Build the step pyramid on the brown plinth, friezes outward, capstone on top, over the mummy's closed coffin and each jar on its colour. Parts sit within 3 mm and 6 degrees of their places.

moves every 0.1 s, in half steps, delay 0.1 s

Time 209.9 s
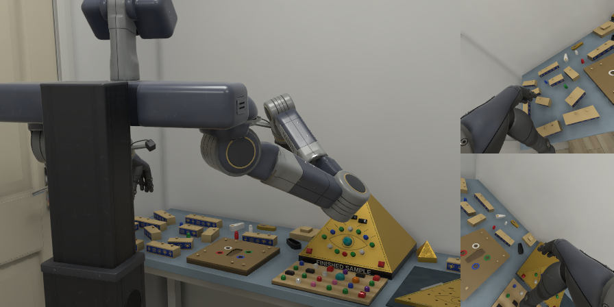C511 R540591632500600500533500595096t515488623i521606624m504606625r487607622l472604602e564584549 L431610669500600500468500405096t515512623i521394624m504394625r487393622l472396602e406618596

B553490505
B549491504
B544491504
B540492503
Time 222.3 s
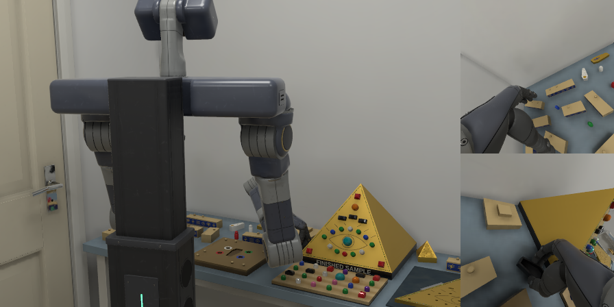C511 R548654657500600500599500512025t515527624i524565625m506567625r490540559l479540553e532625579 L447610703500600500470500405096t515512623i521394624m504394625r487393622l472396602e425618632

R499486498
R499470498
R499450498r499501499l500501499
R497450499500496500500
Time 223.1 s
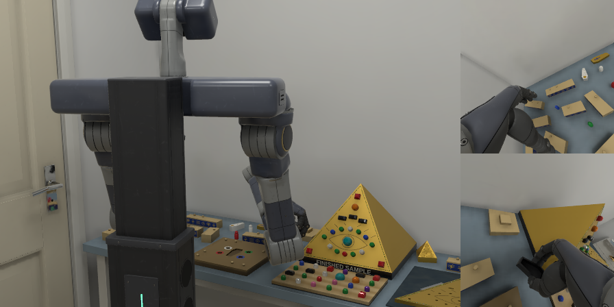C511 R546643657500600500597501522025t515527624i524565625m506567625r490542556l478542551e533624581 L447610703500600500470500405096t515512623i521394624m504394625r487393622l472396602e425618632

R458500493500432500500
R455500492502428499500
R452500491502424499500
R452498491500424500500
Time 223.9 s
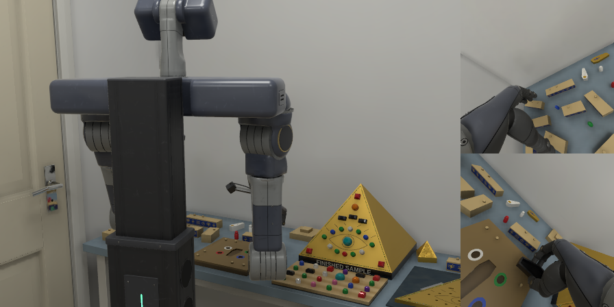C511 R527643655500600499528500596025t515527624i524565625m506567625r490543556l478542551e521626560 L447610703500600500470500405096t515512623i521394624m504394625r487393622l472396602e425618632

R454500490500422500500
R452500491500424500500
R453498493500424500500
R455498492500424500500
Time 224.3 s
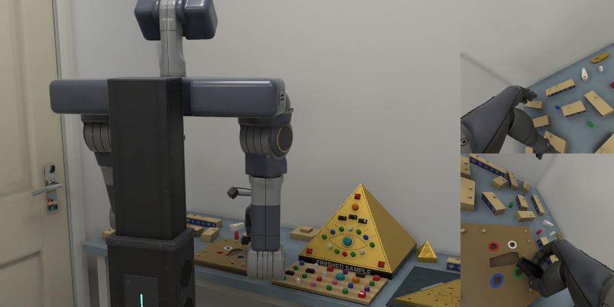C511 R516643653501600500470500595025t515527624i524565625m506567625r490543556l478542551e521626560 L447610703500600500470500405096t515512623i521394624m504394625r487393622l472396602e425618632

R455498492501426502500
R459502493501434502500e541498541
R466506493500446500500e538496536
R478514493500462500500
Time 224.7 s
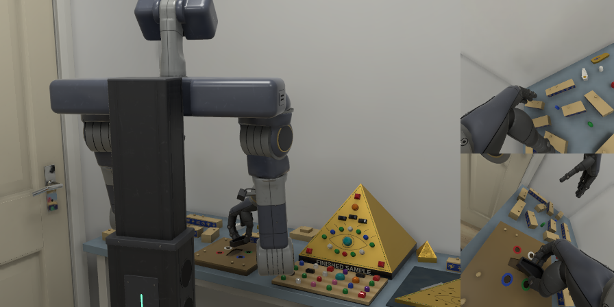C511 R506643652500600501425499566025t515527624i524565625m506567625r490543556l478542551e528626569 L447610703500600500470500405096t515512623i521394624m504394625r487393622l472396602e425618632

R485522494500476500500
R492522496500490500500
R497514499
R499508498
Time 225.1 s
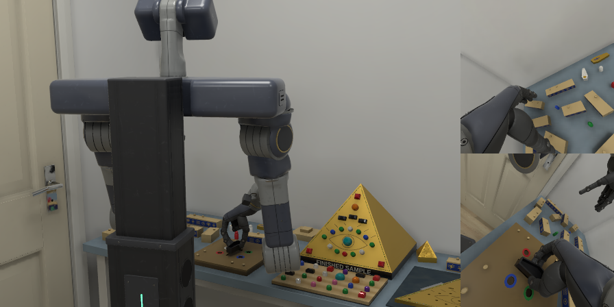C511 R503647651500600501413500549025t515527624i524565625m506567625r490543556l478542551e531626571 L447610703500600500470500405096t515512623i521394624m504394625r487393622l472396602e425618632

R501502497500500500500
hold
R500498500
hold
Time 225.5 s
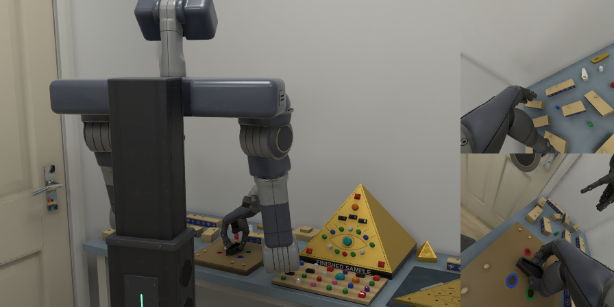C511 R503648651500600500413500549025t515527624i524565625m506567625r490543556l478542551e530626571 L447610703500600500470500405096t515512623i521394624m504394625r487393622l472396602e425618632

hold
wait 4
R499502498498500501500
R499504498
R501504497
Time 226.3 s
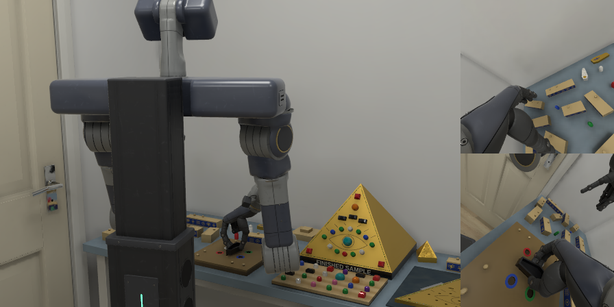C511 R503648651500600500413500549025t515527624i524565625m506567625r490543556l478542551e530626571 L447610703500600500470500405096t515512623i521394624m504394625r487393622l472396602e425618632

R501506497
R502504499
hold
R500502500
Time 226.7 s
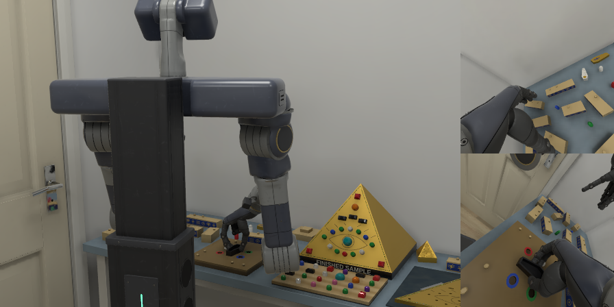C511 R503650651500600500413500549025t515527624i524565625m506567625r490543556l478542551e530626571 L447610703500600500470500405096t515512623i521394624m504394625r487393622l472396602e425618632

R498502501
R497502499
hold
R499502496
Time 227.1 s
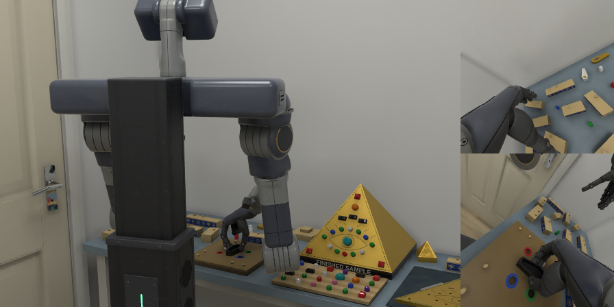C511 R503650651500600500413500549025t515527624i524565625m506567625r490543556l478542551e530626571 L447610703500600500470500405096t515512623i521394624m504394625r487393622l472396602e425618632

R501502496
hold
R501502497
R501506497
R499508498
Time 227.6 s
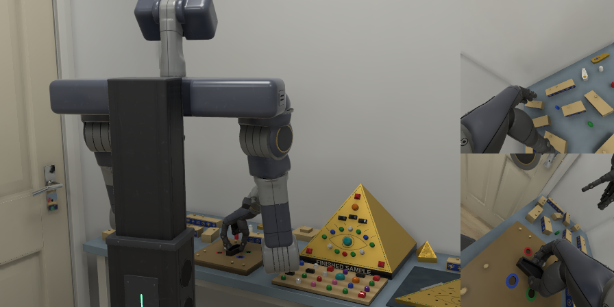C511 R503650651500600500413500549025t515527624i524565625m506567625r490543556l478542551e530626571 L447610703500600500470500405096t515512623i521394624m504394625r487393622l472396602e425618632

Rt500518495i498490497
hold
hold
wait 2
R501502497
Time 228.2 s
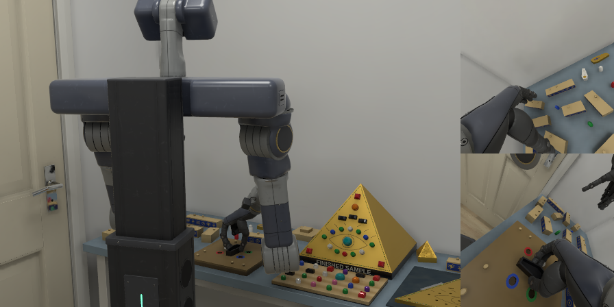C511 R503650651500600500413500549025t515527624i523565625m506567625r490543556l478542551e530626571 L447610703500600500470500405096t515512623i521394624m504394625r487393622l472396602e425618632

R501498497
R501496497503502501500
R501496497
R501496497503500501500
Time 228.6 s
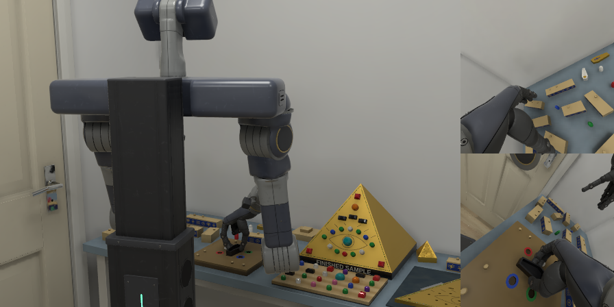C511 R503649651500600500413500550025t514527624i523565625m506567625r490543556l478542551e530626570 L447610703500600500470500405096t515512623i521394624m504394625r487393622l472396602e425618632

hold
hold
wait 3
Rt502519494i499491497m500490496
hold
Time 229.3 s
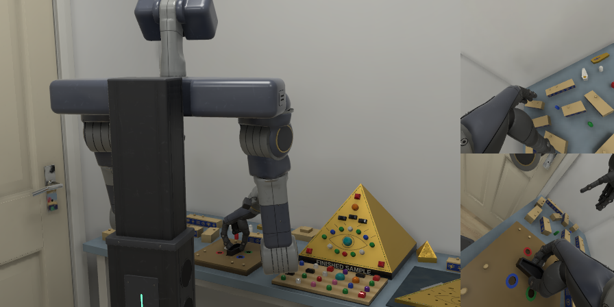C511 R503649651499600501413499550025t514526624i523565625m506567625r490543556l478542551e530626570 L447610703500600500470500405096t515512623i521394624m504394625r487393622l472396602e425618632

R499498498
hold
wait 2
R499500498501504502500
R497500499499508503500
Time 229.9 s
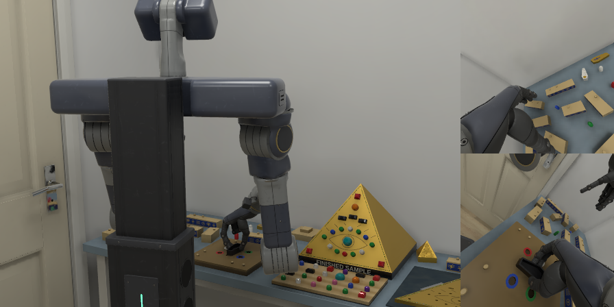C511 R503649651499600501413499550025t514526624i523565625m507567625r490543556l478542551e530626570 L447610703500600500470500405096t515512623i521394624m504394625r487393622l472396602e425618632

R498502501
R498504501
R497504499
hold
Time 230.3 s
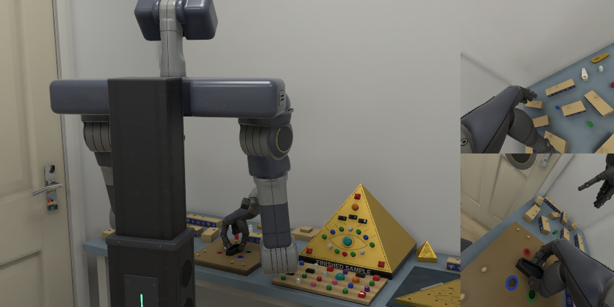C511 R502650652498600500415498553025t514526624i523565625m507567625r490543556l478542551e529626569 L447610703500600500470500405096t515512623i521394624m504394625r487393622l472396602e425618632

R498500494t503520495
R500500494
R503502497
R504500499
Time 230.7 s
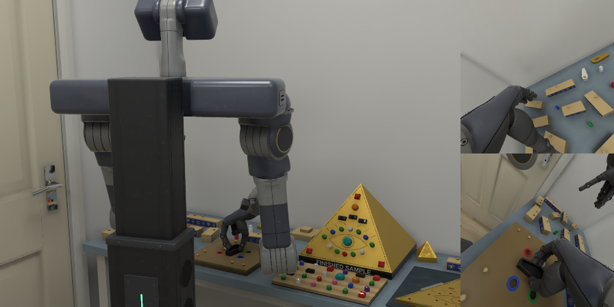C511 R502650651498600501415498553025t514526624i523564625m507567625r490543556l478542551e529626569 L447610703500600500470500405096t515512623i521394624m504394625r487393622l472396602e425618632

R502500499
R503500501
R501500502
R498500501
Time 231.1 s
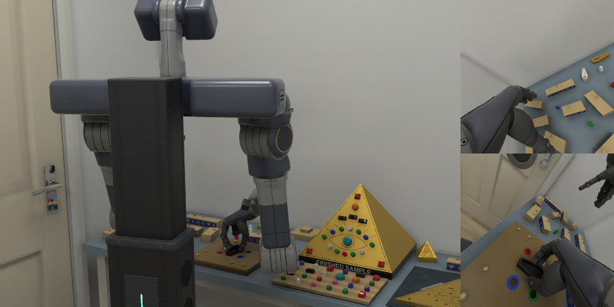C511 R503650651498600500415498553025t515526624i523565625m507567625r490543556l478542551e529626569 L447610703500600500470500405096t515512623i521394624m504394625r487393622l472396602e425618632

R497500499500496500500
R497500499500494500500
R497500499500494500500
hold
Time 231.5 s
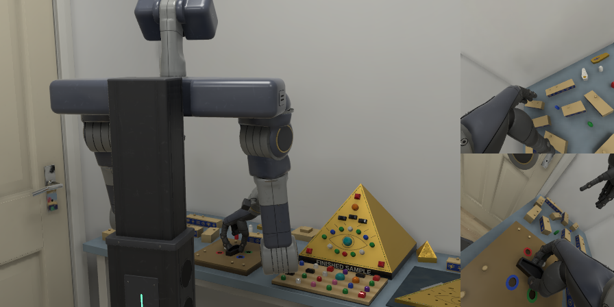C511 R502650652498600500414498551025t515526624i523565625m507567625r490543556l478542551e529626570 L447610703500600500470500405096t515512623i521394624m504394625r487393622l472396602e425618632

R499500498500502500500
R501500497500508500500
R502500495502514499500
R502500495503514501500
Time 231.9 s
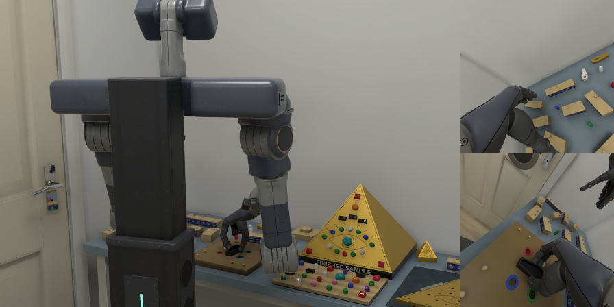C511 R502650651498600500414499552025t515526624i523565625m507567625r490543556l478542551e529626570 L447610703500600500470500405096t515512623i521394624m504394625r487393622l472396602e425618632

R503500497501506502500
R501500497500498500500
R500500500499494498500
R500500500500492500500
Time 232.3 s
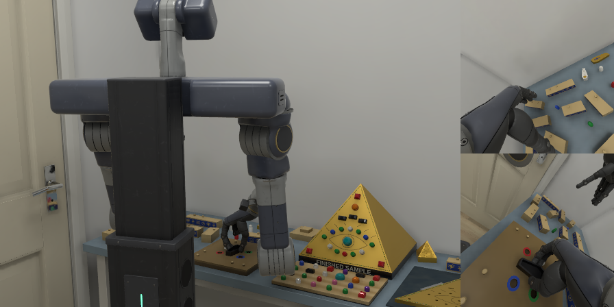C511 R503650651498600501417498556025t514527624i523565625m507567625r490543556l478542551e527626568 L447610703500600500470500405096t515512623i521394624m504394625r487393622l472396602e425618632

R499502498
R499504498
hold
hold
hold
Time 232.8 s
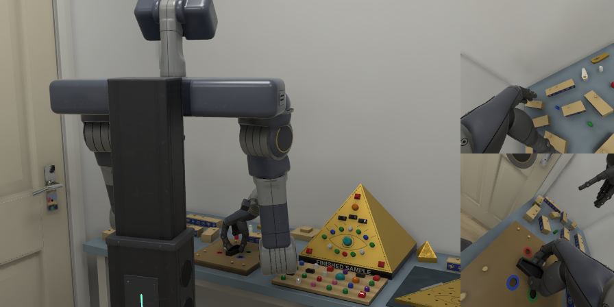C511 R503650651498600501415498553025t515527624i523565625m507567625r490543556l478542551e528626569 L447610703500600500470500405096t515512623i521394624m504394625r487393622l472396602e425618632

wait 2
Rt502510498i499496499m499495499
Rt501500500i500499500m500499500
Rt500498500i500501500m500501500
Rt500497500i500502500m500502500
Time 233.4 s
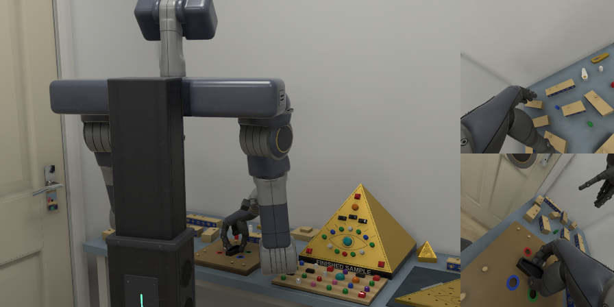C511 R503650651498600501415498553027t515526624i524566625m507568625r490543556l478542551e529626569 L447610703500600500470500405096t515512623i521394624m504394625r487393622l472396602e425618632

Rt500496500i500504500m500503499
Rt500493500i500506500m500506499r500499502l500499501
Rt500492501i500506500m500505500r500497503l501497503
Rt500491501m500502501r500498506l501498505
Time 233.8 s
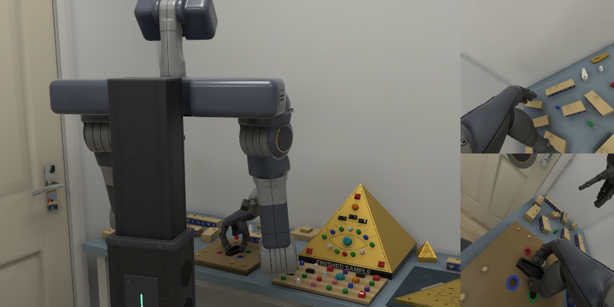C511 R503650651498600501415498553034t515524624i524572625m507573624r490542557l478541551e528626569 L447610703500600500470500405096t515512623i521394624m504394625r487393622l472396602e425618632

Rt500492501r500499504
R501504497t500492501l500500502
Rt500493501r500500502l500500502
Rt500493501
Rr500500502
Rr500500502l500500502
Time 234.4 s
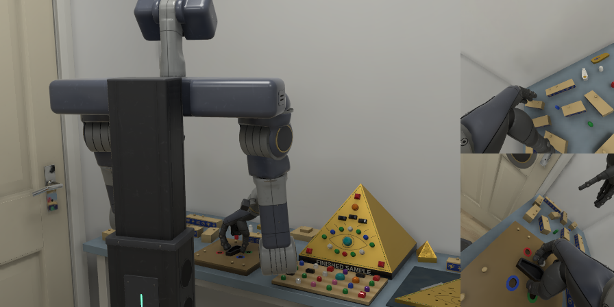C511 R502650651498600501415498553041t515518625i524574625m507574625r490540563l478539557e529626569 L447610703500600500470500405096t515512623i521394624m504394625r487393622l472396602e425618632

Rr500500502
Rr500500502
Rt500496500l501500501 Li501500500r500508501l500501501
Rt500497500 Li502500500m501500500r500538496l502520507
Lm502500500r502562471l505552498
Rt500498500 Li502500500r503551451l507561471
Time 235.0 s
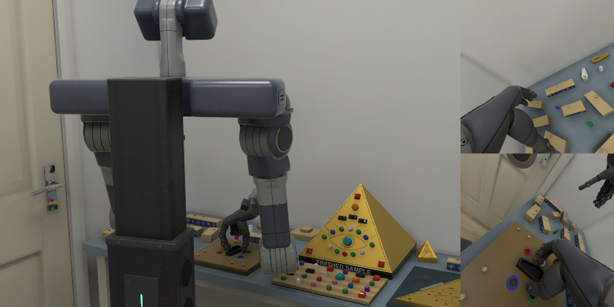C511 R503650651499600501415498553043t515517624i524574625m507574625r490540566l479539559e529626569 L447610703500600500470500405096t515512623i522395624m504394625r487409622l472402605e425618632

Rt500499500 Lr503523453l505538452
Ll502511465
Rt500500501 Ll500499484
Lr500500498
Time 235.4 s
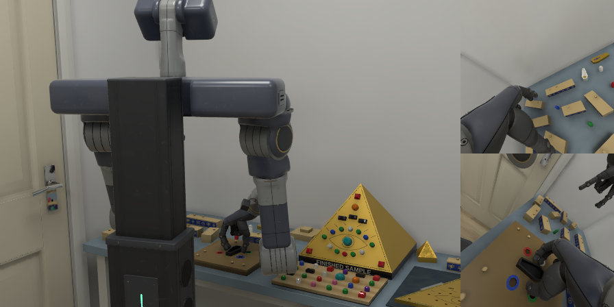C511 R503650651499600501415498553043t515517624i524574625m507574625r490540566l479539559e529626569 L447610703500600500470500405096t515512623i524395624m506394625r490460569l479462565e425618632

R499500498 L502500499t500492501i500511501m500508500r500500499l500500497
R499494498t500501500 L506500500500498500500t500488501i500515501m500512500
R501472497 L520508504500490500500t500487501i500513500m500512500
R503438497500502500500 L539524508500480500500t500488500i500511500m500512500
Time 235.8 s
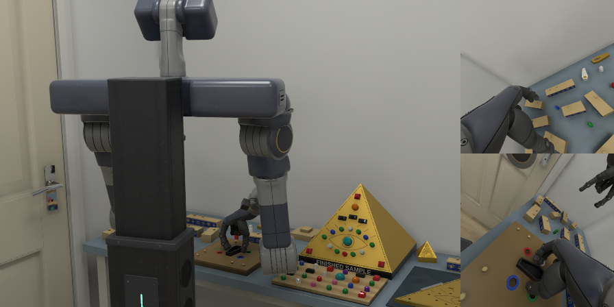C511 R503650651498600500415498553042t515517625i524574625m507574625r490540566l479539559e529626569 L447610703500600500471500404086t515505624i524406626m506401625r490460567l478461560e425618632

R514414497500510500500 L561544513500470500500t500487500i500512500m500512500
R531402498500524500500t500501500 L586560521500458500500t500488500i500512500m500512500
R552412497500540500500 L605570528500448500500t500488500i500505500m500512500
R575436496500556500500 L616574530503444501500t500497500i500505500m500505500
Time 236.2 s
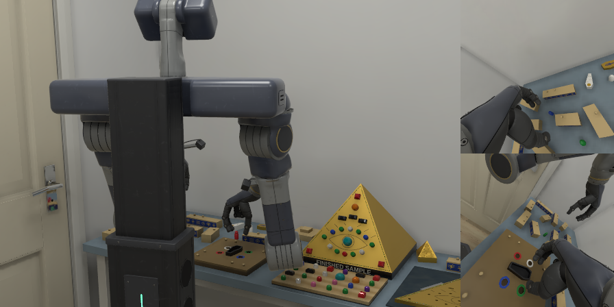C511 R506633651499600501420498560041t515518625i524574625m507574625r490540566l479539560e533625575 L460619707500600499493499400055t515489624i524421625m506417625r490460566l478461560e430619630

R587464495500564500500 L615570528503444501500t500498500m500505500
R587486495497566499500 L606560527502448499500t500501500i500501500m500501500
R585496496497566499500 L596552526502452499500t500492499i499503499m500505499r500500499l501500499
R585500496499566498500 L582544523502458499500t500497500i500501500m501501500l501500500
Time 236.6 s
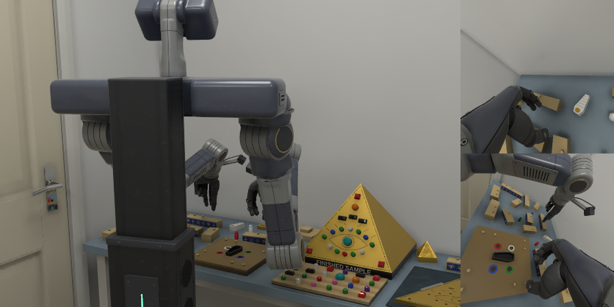C511 R524623651499600501455499590041t515519625i523574625m507574625r490540566l479539560e533625574 L485635714500600499533499406044t515484624i524425625m506424625r490460566l478461560e444612635

R588500497499566498500 L570536518502462499500t500493499i500504499m500504499l500500499
R585500496499564498500 L551528512502472499500t500501500i500499500m500499500l500500501
R577500497499560498500 L534520507501482497500
R558500497499548498500 L516514503499490498500
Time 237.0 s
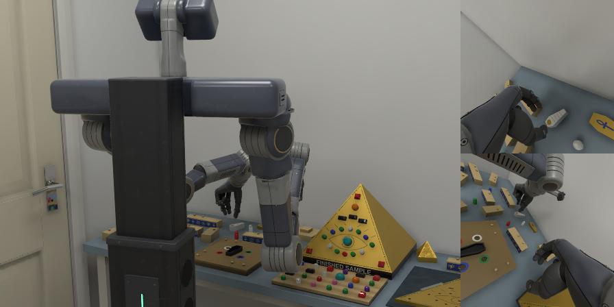C511 R543624650499600500504500600041t515519625i523574625m507574625r490540566l479539560e531626571 L501643718499600500558500418036t515478624i524428625m506427625r490460566l479461559e459599641

R537504498500530500500 L502506499
R518508498500516500500
R504508499
R497504499
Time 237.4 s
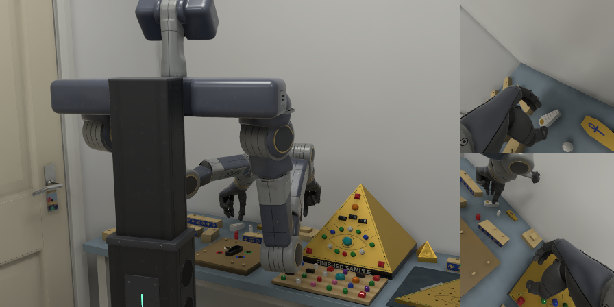C511 R553625650499600500530500595041t515519625i523574625m507574625r490540566l479539560e531626571 L503645719500600500561500421040t515480624i523426625m506426625r490460566l479461560e462595643

L497500499
R497500499
hold
hold
hold
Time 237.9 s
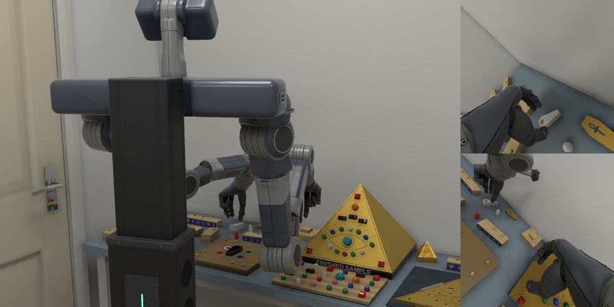C511 R553626650500600500530500595041t515519625i523574625m507574625r490540566l479539560e530626570 L503645719500600500561500421040t515480624i523426625m506426625r490460566l479461560e462595643

L497498497
L497496497
R496498499
L497498497
hold
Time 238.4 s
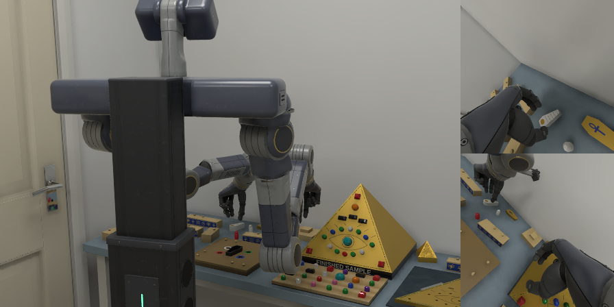C511 R553626650500600500530500595041t515519625i523574625m507574625r490540566l479539560e530626570 L503645719500600500561500421040t515480624i523426625m506426625r490460566l479461560e462596642

hold
L497510499
R499500498 L497524499
L497532499
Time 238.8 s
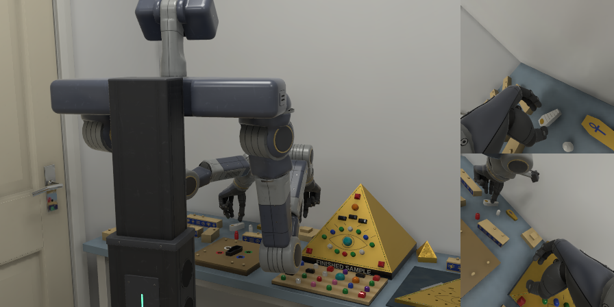C511 R553625650500600500530500595041t515519625i523574625m507574625r490540566l479539560e530626570 L503647718500600500561500421040t515480624i523426625m506426625r490460566l479461560e462596642

L497530499
L497522499
L497512497
hold
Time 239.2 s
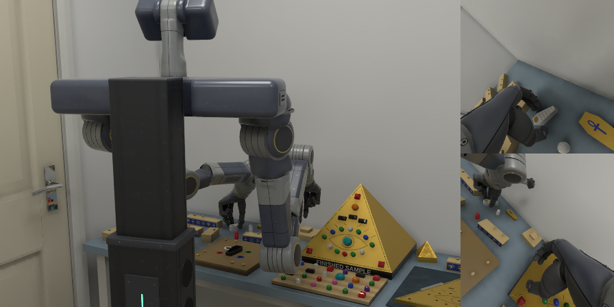C511 R553626650500600500530500595041t515519625i523574625m507574625r490540566l479539560e530626570 L503653719500600500561500421040t515480624i523426625m506426625r490460566l479461560e462596642

hold
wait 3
Lt500492500i500507500m500508500
L499498498t500489500i500511500m500511500
Lt500489500i500511500m500511500
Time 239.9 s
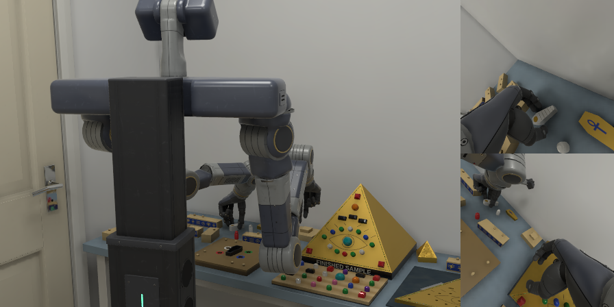C511 R553626650500600500530500595041t515519625i523574625m507574625r490540566l479539560e530626570 L503653718500600500561500421031t515476624i524430625m506430625r490460566l479461560e462596642

Lt500499500i500502500m501500500
Lt500496499i500501500m500502499l500500499
Lt501490497i499503499m500505498r500500497l500500497
Lt501484495i499508498m499509497l501500497
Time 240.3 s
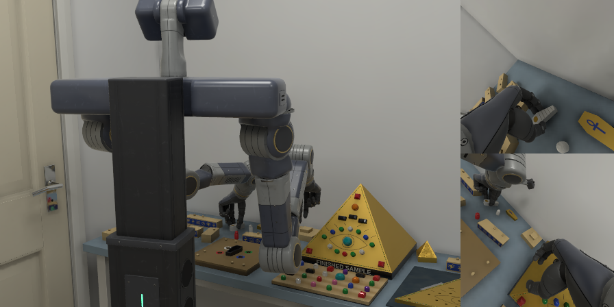C511 R553626650500600500530500595041t515519625i523574625m507574625r490540566l479539559e530626570 L503653718500600500561500421019t515470624i524436625m506435625r490460565l479461559e462596642

Lr500500497
Lm500508497r500500497l501499497
Lm500508497
Lr500500497l500500498
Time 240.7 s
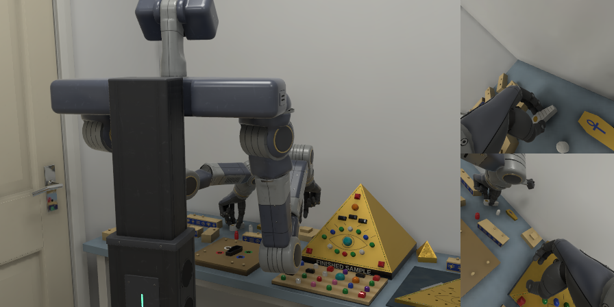C511 R553626650500600500530500595041t515519625i523574625m507574625r490540566l479539560e530626570 L503653718500600500561500421017t515468623i523437625m506436625r491460561l479460555e462596642

Lr500500497l500500498
hold
L497494499
L497486499r499499498l500499498
L497468499500502500500
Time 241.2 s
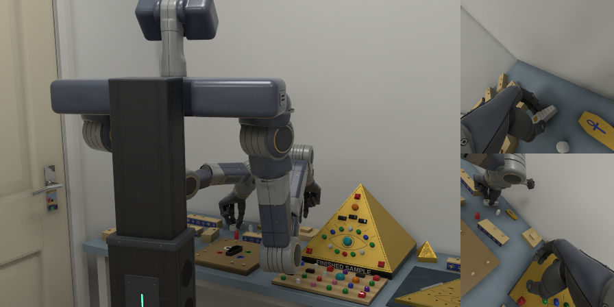C511 R553626650500600500530500595041t515519625i523574625m507574625r490540566l479539560e530626570 L503653718500600500561500421017t515468623i523437625m506436625r491460558l479460553e462596642

L497448499
L498444494500504500500r500498499l500499499
L498458488500512500500
L497478478500524500500
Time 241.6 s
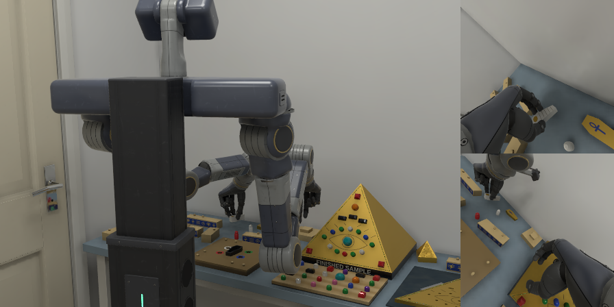C511 R553626650500600500530500595041t515519625i523574625m507574625r490540566l479539560e530626570 L503643718500600500560500420017t515468623i523437625m506436625r490459556l478459551e461597642

L497492465500540500500
L498498452500556500500
L497500442502566499500
L498498437502572499500
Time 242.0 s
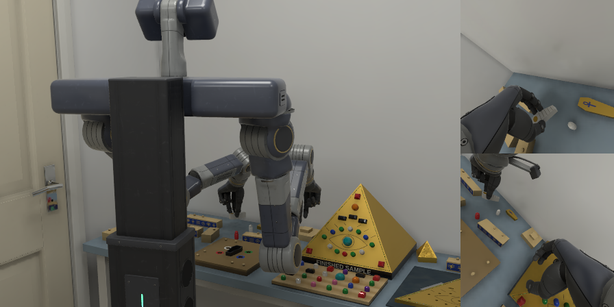C511 R553626650500600500530500595041t515519625i523574625m507574625r490540566l479539560e530626570 L503641711500600500534500406017t515468623i523437625m506436625r490457556l478458551e453608636

L497498436500576500500
L499498435500576500500
L499498437502576499500
L498498437502576499500
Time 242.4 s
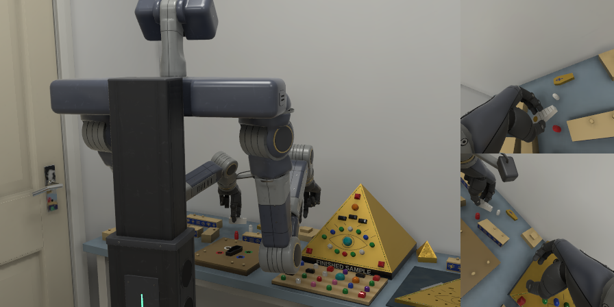C511 R553626650500600500530500595041t515519625i523574625m507574625r490540566l479539560e530626570 L503641697500600501479501402017t515468623i523437625m506436625r490457556l478458551e440619625

L498500437500576500500
L498500437500576500500
L497500436500576500500
L497500436500576500500
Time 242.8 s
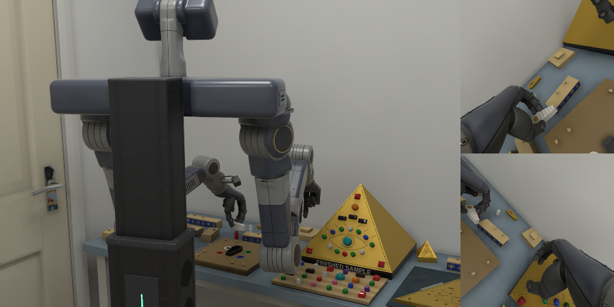C511 R553626650500600500530500595041t515519625i523574625m507574625r490540566l479539560e530626570 L503641684501600501429502430017t515468623i523437625m506436625r490457556l478458551e431623618

L499498437499576498500
L499498437497576499500
L498500437498576501500
L498500437500576500500
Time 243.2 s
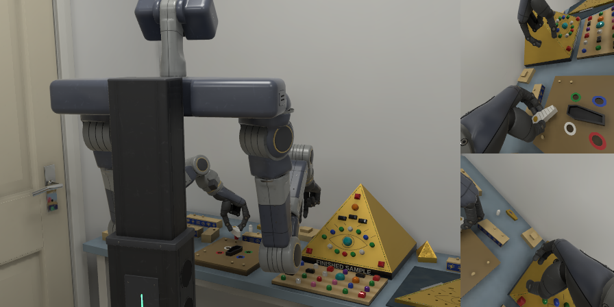C511 R553626650500600500530500595041t515519625i523574625m507574625r490540566l479539560e530626570 L503640670503600500402503480017t515468623i523437625m506436625r490457556l478458551e428624617

L498500437500574500500
L498500446498566501500
L498502456498554501500
L498508469498538501500
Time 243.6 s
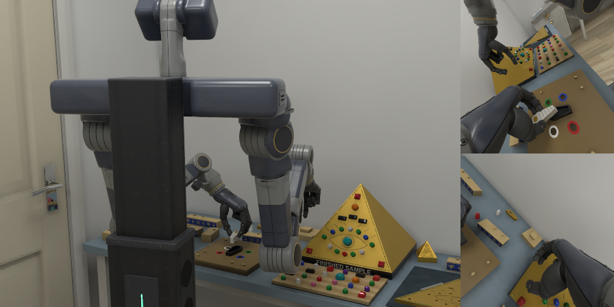C511 R553626650500600500530500595041t515519625i523574625m507574625r490540566l479539560e530626570 L503640657503600499406503534017t515468623i523437625m506436625r490457556l478458551e429622621

L497516480498522501500
L499518490500512500500
L499512496
L499506498
